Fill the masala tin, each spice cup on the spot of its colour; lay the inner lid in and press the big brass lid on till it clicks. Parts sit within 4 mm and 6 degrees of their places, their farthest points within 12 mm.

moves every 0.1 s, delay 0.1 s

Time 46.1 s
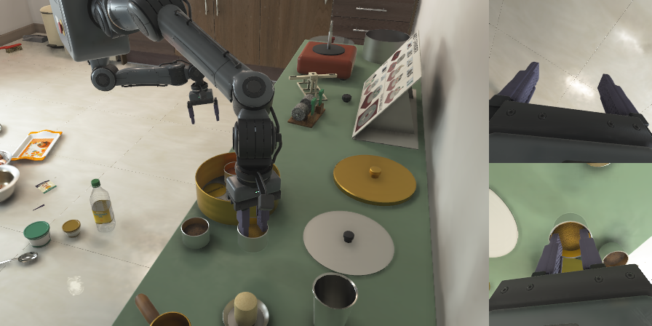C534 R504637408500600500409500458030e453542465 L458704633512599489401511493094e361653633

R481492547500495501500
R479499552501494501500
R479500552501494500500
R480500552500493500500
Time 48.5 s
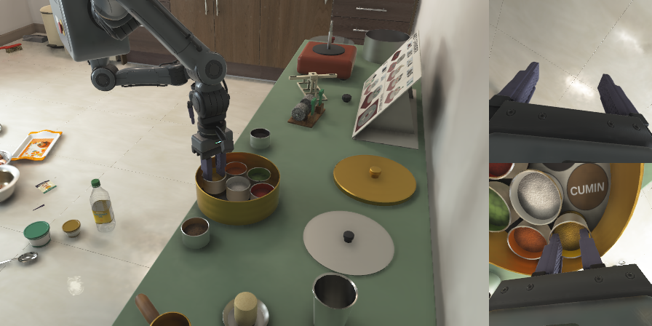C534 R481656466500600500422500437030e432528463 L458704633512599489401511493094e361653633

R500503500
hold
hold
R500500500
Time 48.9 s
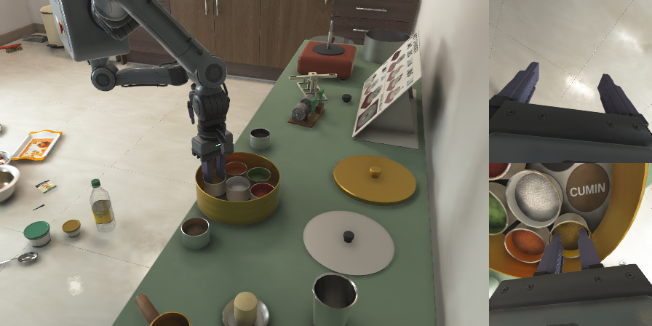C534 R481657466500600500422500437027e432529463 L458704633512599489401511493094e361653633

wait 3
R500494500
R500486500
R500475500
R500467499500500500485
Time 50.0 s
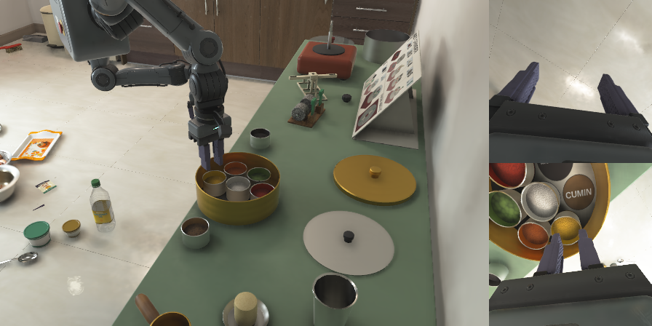C534 R479643459500600500420500440013e425520467 L458704633512599489401511493094e361653633

R492500453500505500500
R491501451500506500500
R491501450500506500500
R492502451500505500500
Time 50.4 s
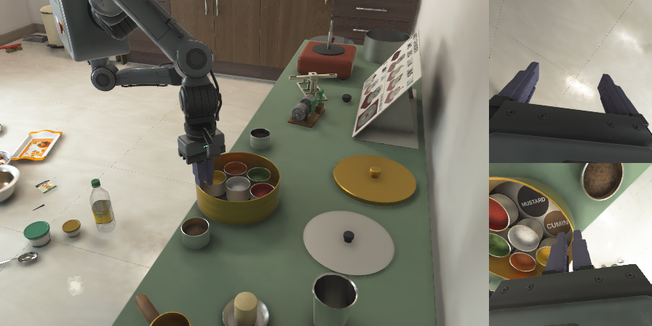C534 R476643437500600500415500447012e425523465 L458704633512599489401511493094e361653633

R493506456499504500500
R494509463499504500500
R496512475500503500500
R498511487
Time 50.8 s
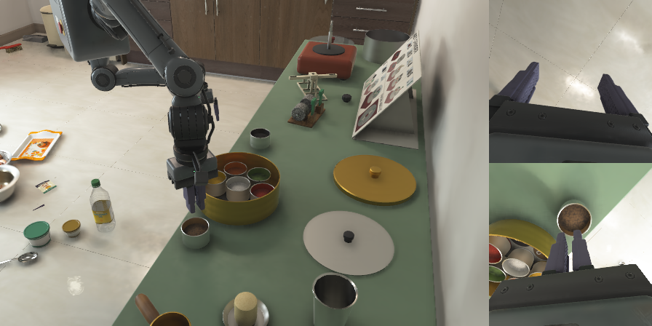C534 R473647421500600500413500451012e428528462 L458704633512599489401511493094e361653633

R499507495
hold
hold
hold
R500502500
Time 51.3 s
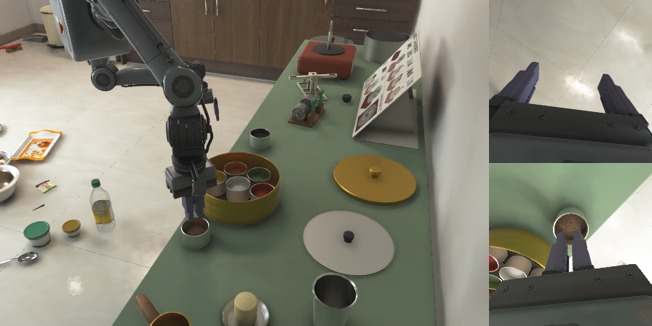C534 R473648420500600500413500452012e428530462 L458704633512599489401511493094e361653633

R499507500499501500500
R499514500
R500518500500500500500
R501517500
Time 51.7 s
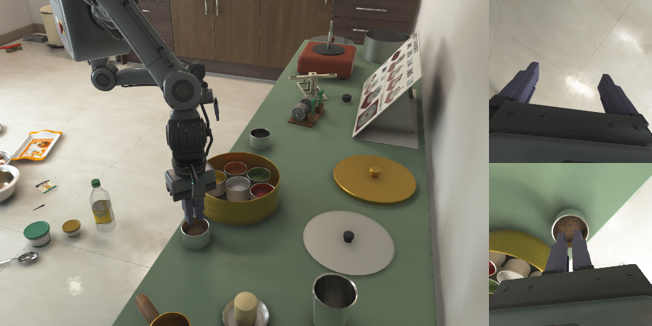C534 R473654420500600500412500452012e430533460 L458704633512599489401511493094e361653633

R500512500500500500521
R500507500
R500504500
hold
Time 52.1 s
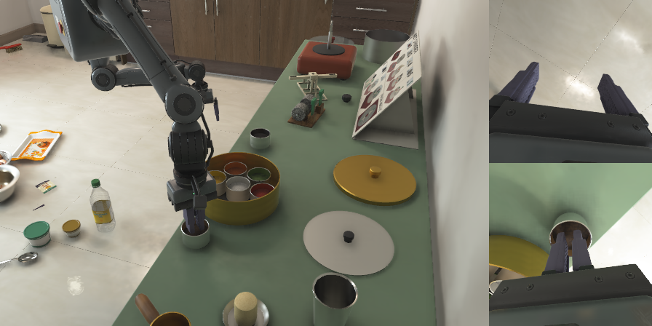C534 R473658420500600500412500452026e431535460 L458704633512599489401511493094e361653633

hold
hold
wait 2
R500494500
R500486500
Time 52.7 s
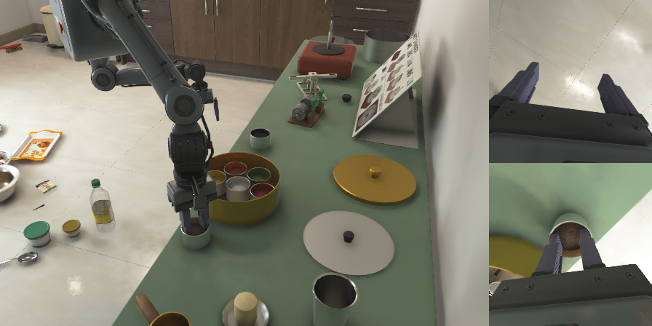C534 R473657420500600500412500452030e431535460 L458704633512599489401511493094e361653633

R500470500e490484506
R501458502500499500500
R504457510500496500500
R508464522500493500500
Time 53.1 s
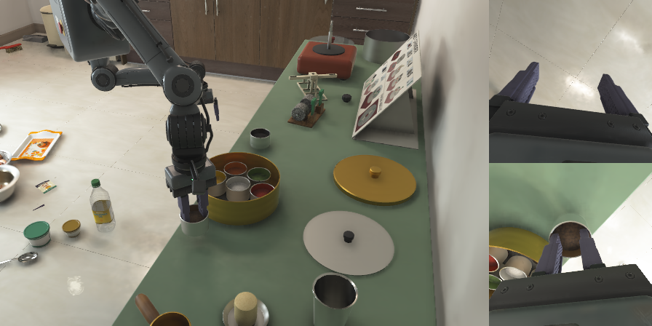C534 R473643421500600499413500451030e426525464 L458704633512599489401511493094e361654633

R512479536500489500500
R515493546501485500500
R515499548501484501500
R514500543500486501500
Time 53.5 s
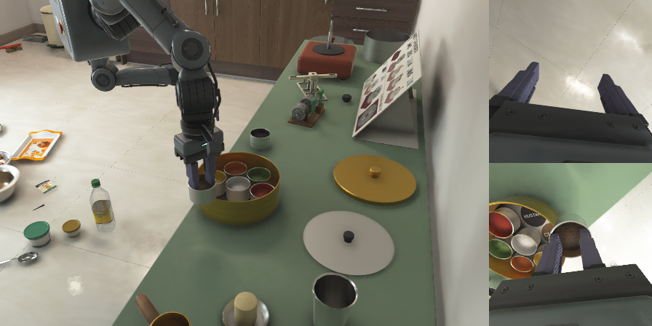C534 R479635438500600500424500435030e426518469 L458704633512599489401511493094e361654633

R510503529500490500500
R505506515501495500500
R502505506501498500500
hold
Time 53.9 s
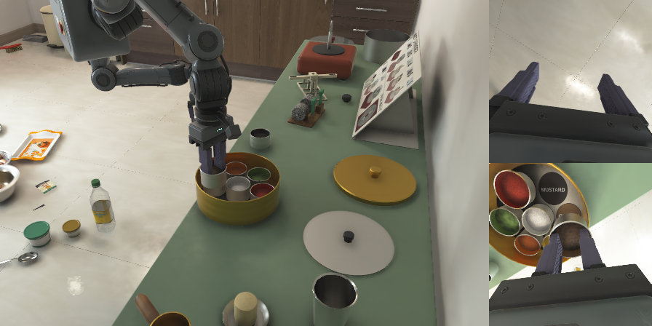C534 R482637449499600500432499426030e427517470 L458704633512599489401511493094e361654633

hold
hold
R500504499
R500510499
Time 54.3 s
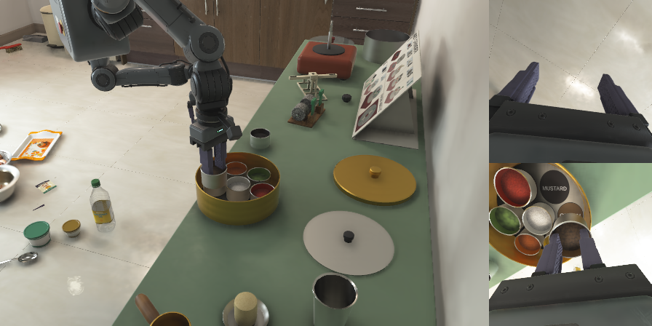C534 R482638449500600500433500426030e428518469 L458704633512599489401511493094e361654633

R500521500
R500529500
R500532500
R500530500
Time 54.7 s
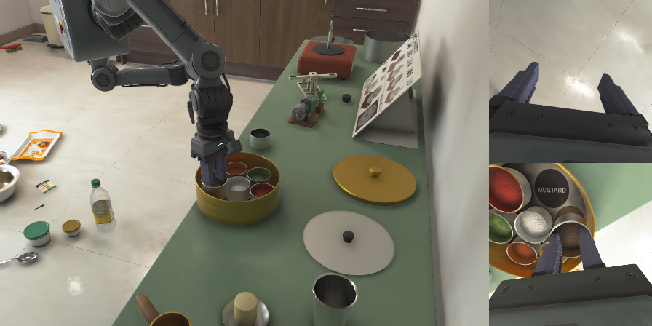C534 R482651449499600500433500426030e432524466 L458704633512599489401511493094e361654633

R500522500
R500512500500500500497
R500506499
R500503500
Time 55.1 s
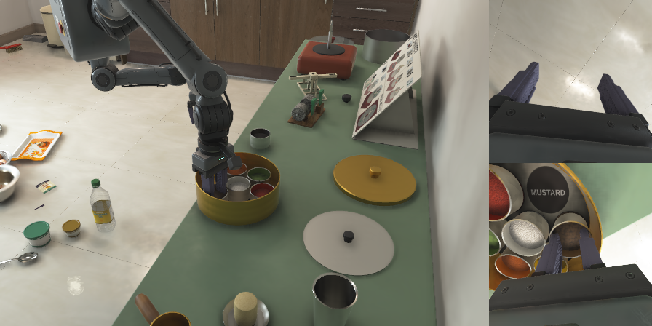C534 R482656449499600500433500426030e435529464 L458704633512599489401511493094e361654633

R500501500
hold
hold
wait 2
R500494500
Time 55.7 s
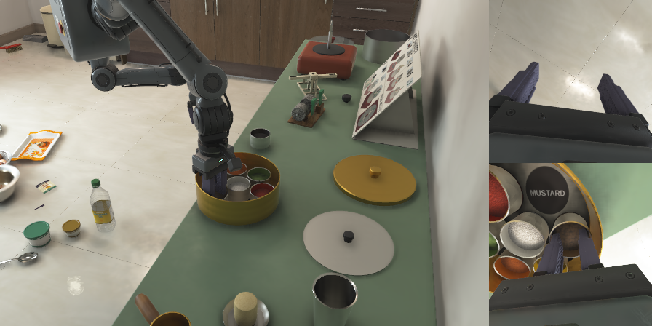C534 R482657449499600500433500426027e435529464 L458704633512599489401511493094e361654633

R500486500
R500474500
R500467502500500500485
R503474508
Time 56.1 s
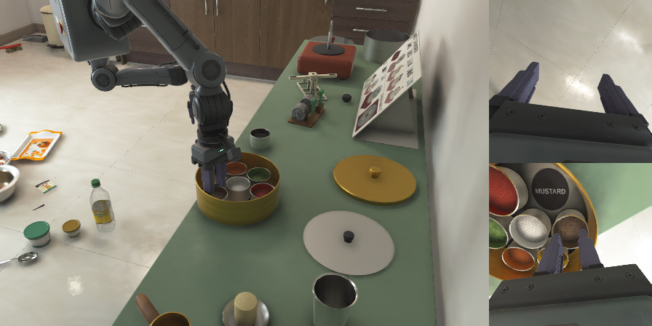C534 R482646449500600500433500426027e431522467 L458704633512599489401511493094e361654633

R506487516500499500500
R512496530500498500500
R516499540500497500500
R518501546500497500500e511506498
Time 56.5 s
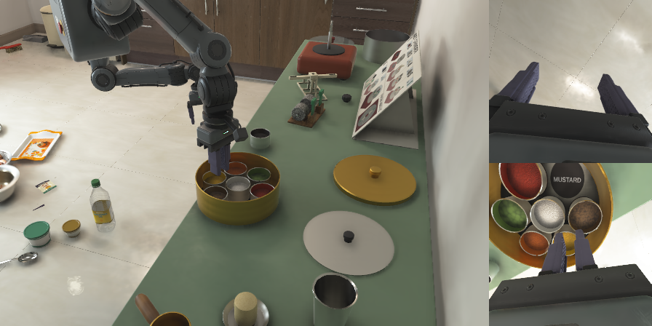C534 R487643461500600500435500424012e432520469 L458704633512599489401511493094e361654633

R519501548500497500500
R519501548500497500500
R518501547500497500500
R519501548501497500500
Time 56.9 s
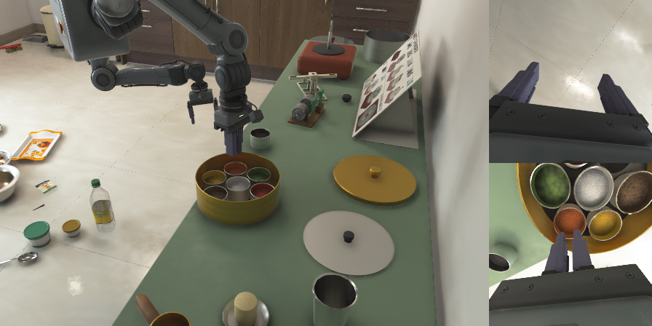C534 R496643485500600499439499421012e440525468 L458704633512599489401511493094e361653633

R519501548501497500500
R519501548500497500500
R519501548500497500500
R519501547500497500500
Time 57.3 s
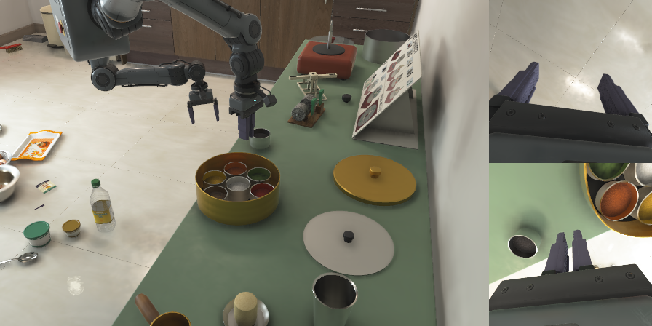C534 R504643503500600499442500418012e452534468 L458704633512599489401511493094e361653633

R518501545500497500500
R516504539500498500500e530529508
R513507533500498500500e527520512
R510509526e522510513
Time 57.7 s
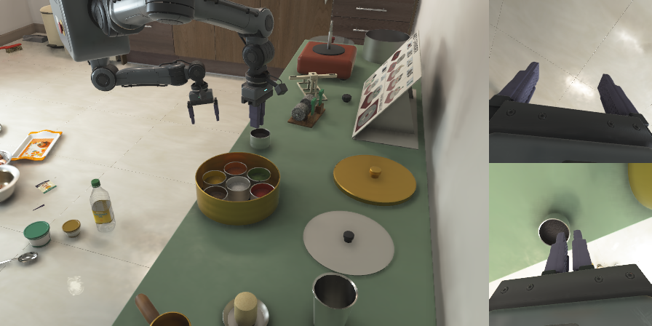C534 R511645521500600499445499416012e465546472 L458704633512599489401511493094e361654633

R507510518501499500500
R504509509
R502505503
hold
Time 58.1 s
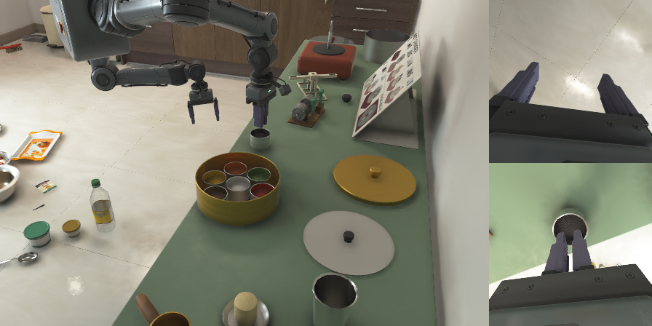C534 R513649526500600500446499416012e470546476 L458704633512599489401511493094e361653633

hold
hold
R499502500
R499506500
R499513500
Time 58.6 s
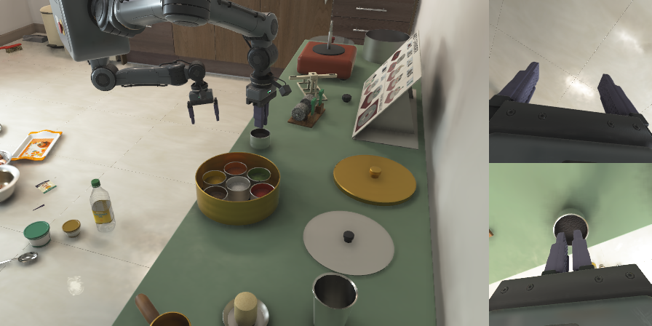C534 R512650526500600500446500416012e470547476 L458704633512599489401511493094e361653633

R500518500
R500516500
R500511500500500499521
R500507500
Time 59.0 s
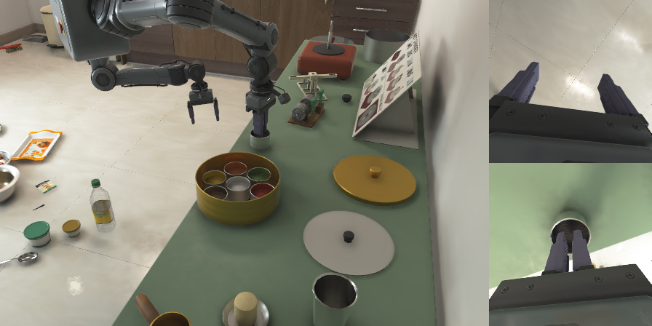C534 R512656526500600500446500416012e472549477 L458704633512599489401511493094e361653633

R500504500
hold
hold
R500500500
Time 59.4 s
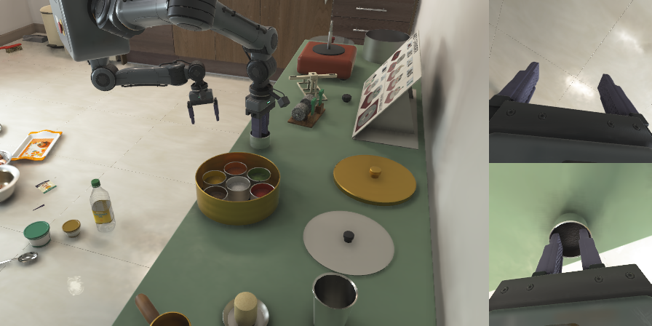C534 R512658526500600500446500416030e473549477 L458704633512599489401511493094e361653633

hold
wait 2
R500495500
R500488500
R500474500
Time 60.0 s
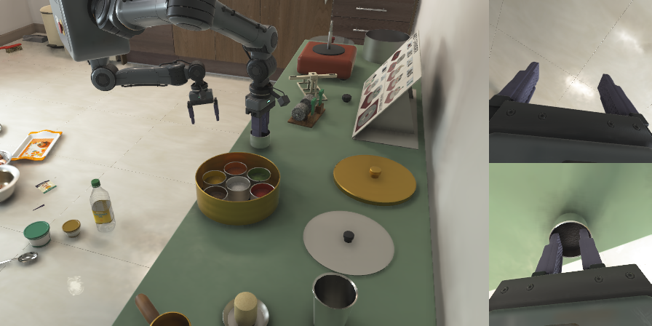C534 R512654526500600500446500416030e472548477 L458704633512599489401511493094e361653633

R500461498
R499457492e482483491
R497462482500502500500e477475492
R494476468500504500500e472475490
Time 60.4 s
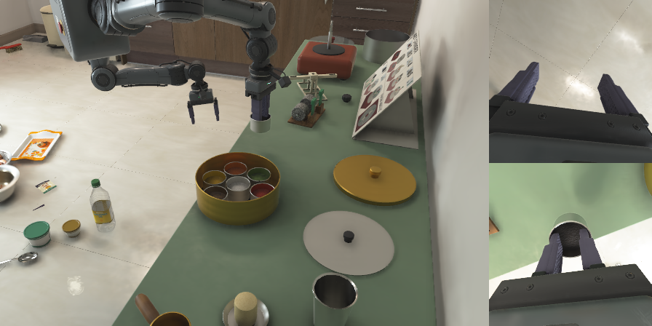C534 R512638522501600500445500417030e464541473 L458704633512599489401511493094e361654633

R492489456500505501500e469481487
R491496450500505501500e468482489
R491499448500505500500
R491500447500506500500
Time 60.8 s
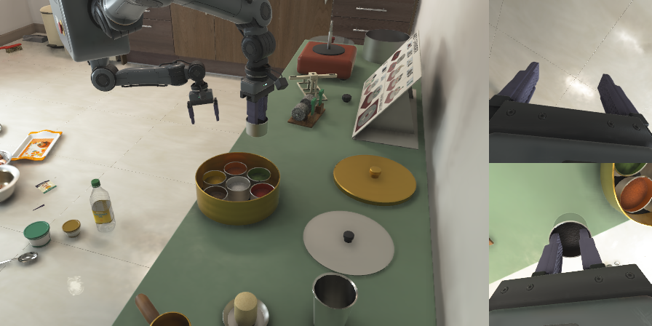C534 R508635501500600500439500421030e450533468 L458704633512599489401511493094e361654632

R491500448500506500500
R491500448499506500500
R491500447499506500500
R491500448500506500500
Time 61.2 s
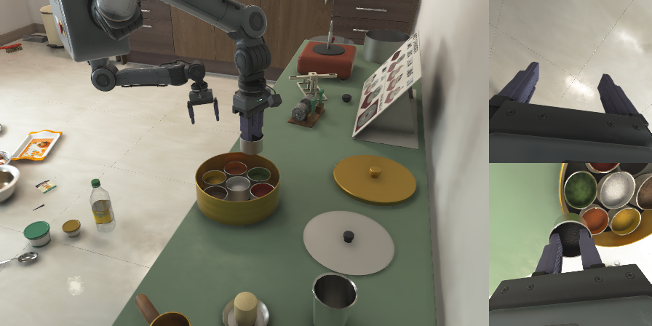C534 R504635478500600500431500427030e440527467 L458704633512599489401511493094e361654633

R492500448500506500500
R492500448499506500500
R491499449499505500500
R492499453500505500500
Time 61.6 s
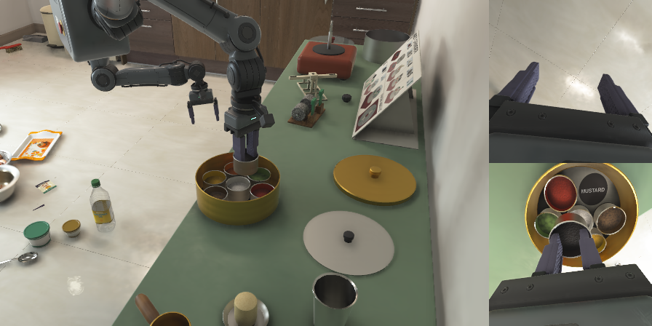C534 R500635455500600500425500433030e436526466 L458704633512599489401511493094e361654633

R493500459500505500500
R495503473
R498506486499501500500
R500505495
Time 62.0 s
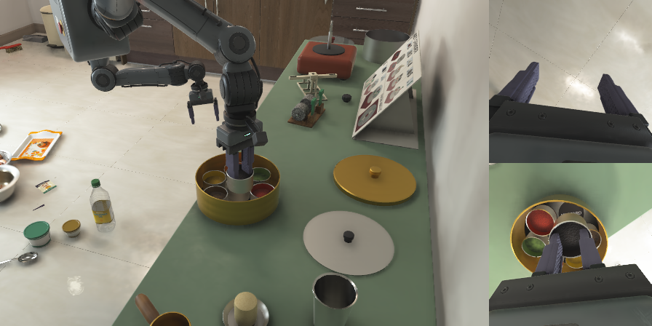C534 R498637442500600500422500437030e436528465 L458704633512599489401511493094e361654633

hold
hold
hold
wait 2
R500504501
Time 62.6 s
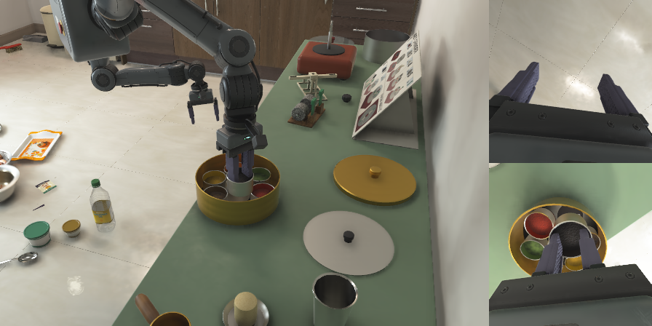C534 R498637442500600500422500437030e436528465 L458704633512599489401511493094e361654633

R500510501
R500521500
R500530500
R500532501
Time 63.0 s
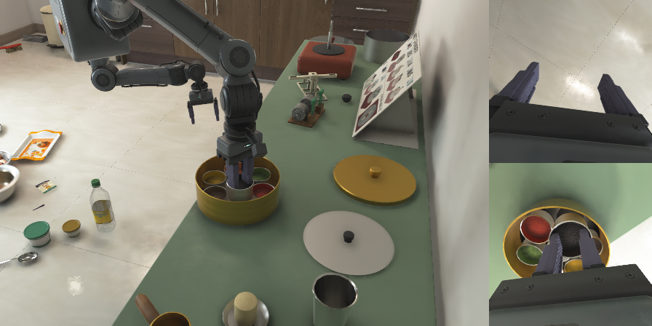C534 R498646442500600500422500437030e439532463 L458704633512599489401511493094e361654633

R500529501
R500521500
R500513499500500499497
R500506499
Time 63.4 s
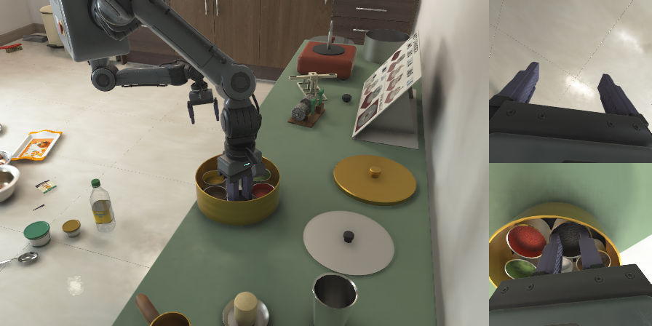C534 R498656442500600500422500437030e441538462 L458704633512599489401511493094e361654633

R500503500
hold
hold
hold
R500500500
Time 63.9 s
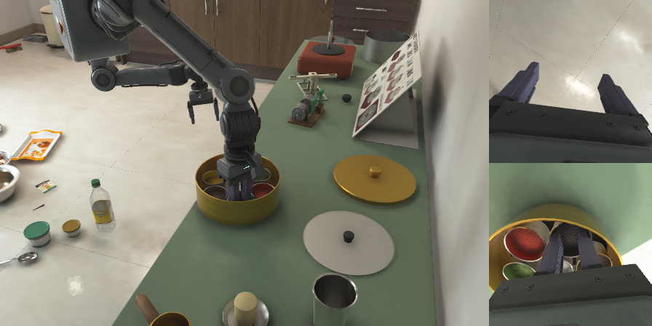C534 R498656442501600500422500437027e442538462 L458704633512599489401511493094e361654633

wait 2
R500492500
R500483500
R501471499
R503466499500500500522
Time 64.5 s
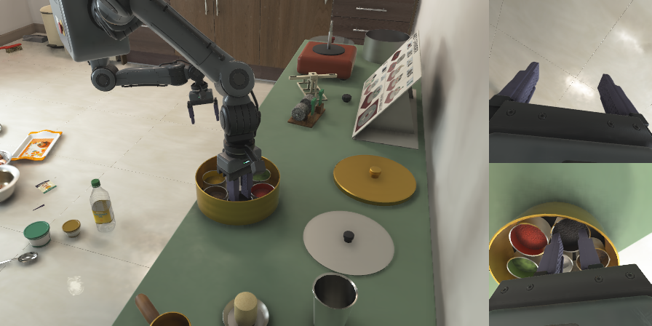C534 R498649442501600500422500437027e439534463 L458704633512599489401511493094e361654633

R511476496497498497500
R520490493495496494500
R530498490492495490500
R537500486489494487500
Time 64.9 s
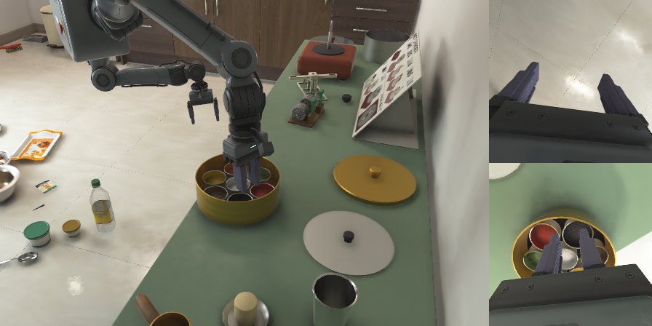C534 R506643439510599492425502433045e439532464 L458704633512599489401511493094e361654633

R541500485489493486500
R542499485489493486500
R542499485488493486500
R542499485488493486500
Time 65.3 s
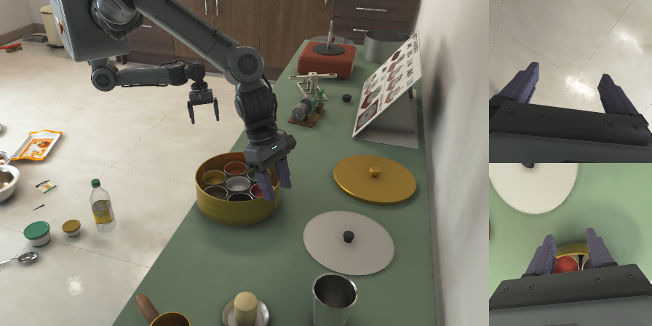C534 R525642432531592478434505425049e442536463 L458704633512599489401511493094e361654633

R542499485488493486500
R542499485488492485500
R541501485488492485500
R540506486488493486500
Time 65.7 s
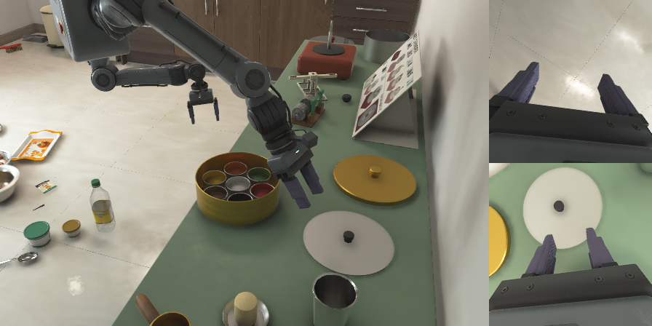C534 R545642425555576467445503417049e447543462 L458704633512599489401511493094e361654633

R539519488489494487500
R535529489490494488500
R523525493493496491500
R511516496496498495500
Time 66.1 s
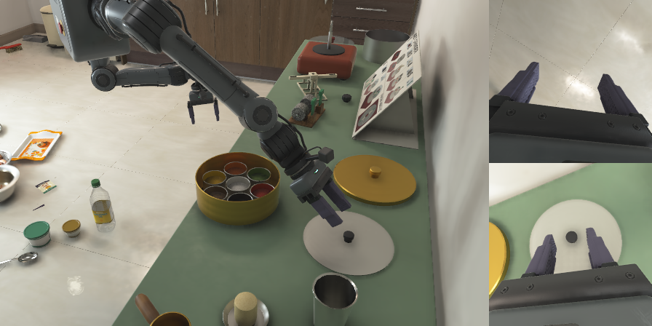C534 R558652421568563463451501413049e455558462 L458704633512599489401511493094e361654633

R504508498498499497500
R502503499499499499500
hold
hold
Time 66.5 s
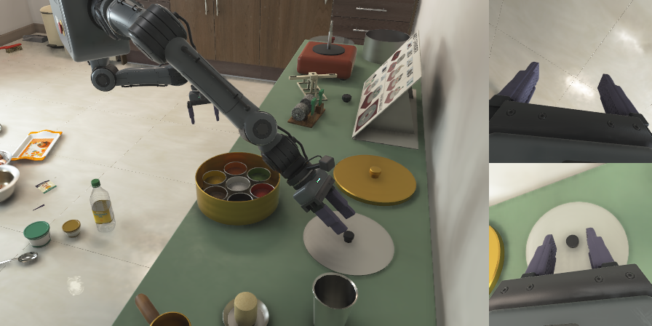C534 R559654420569561462452500412049e456560462 L458704633512599489401511493094e361654633

R504506498
R509512495
R509518495
R506519496500500500460
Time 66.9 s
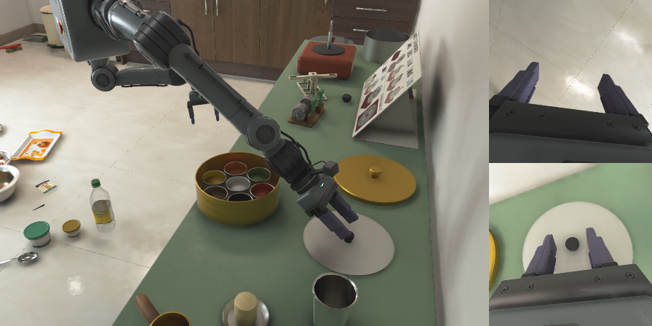C534 R562658419569562463452500412049e458566463 L458704633512599489401511493094e361654633

R503514498500500500460
R502507499500500500460
R501502499
R501500499500500500460
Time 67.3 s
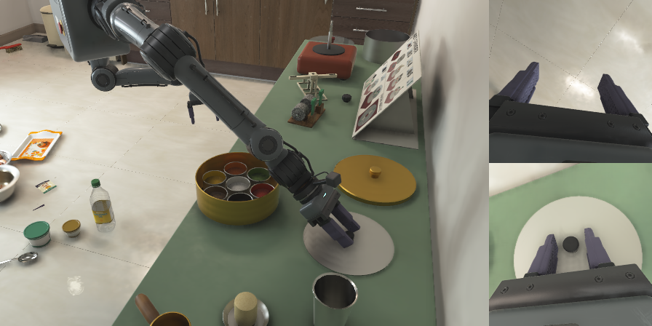C534 R563662418569562463452500412029e460570464 L458704633512599489401511493094e361654633

R500500500500500500470
R500500500
hold
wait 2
R500495500
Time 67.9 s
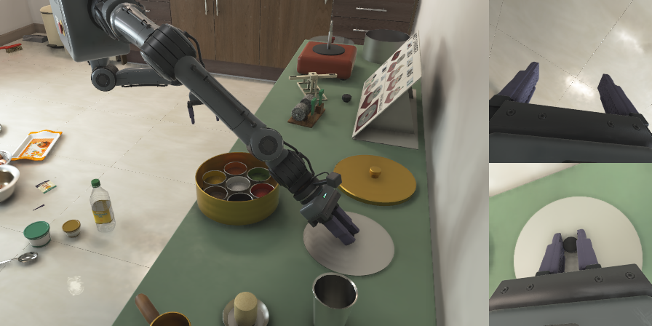C534 R563662418569562463452500412023e460570464 L458704633512599489401511493094e361654633

R500487500
R500471499
R499458500
R492455504
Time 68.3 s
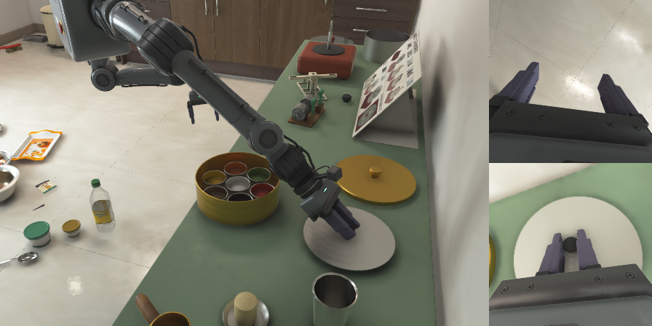C534 R562654418569562463452500412023e457562462 L458704633512599489401511493094e361654633

R484462510500501500500e479463495
R471477518
R460491524500501500500
R455499527500502500500
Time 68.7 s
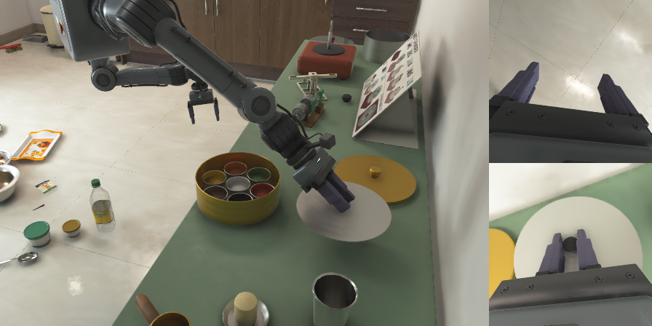C534 R553640424569562462451500413023e447545461 L458704633512599489401511493094e361653633

R455501528
R455500528500502500500
R454500528
R454501528500501500500
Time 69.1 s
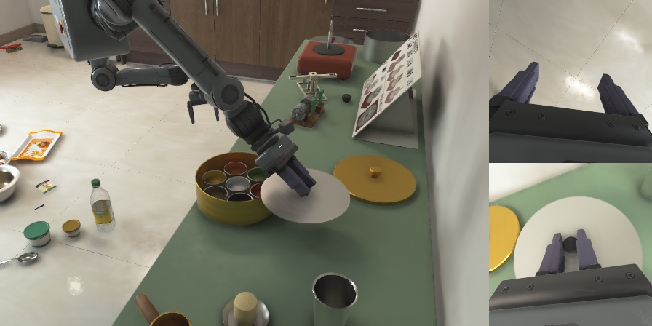C534 R533640436568561459449500414023e438534462 L458704633512599489401511493094e361654633

R454501528501502500500
R454501528
R455501528500501500500e484489503
R458501526500502500500e487491503
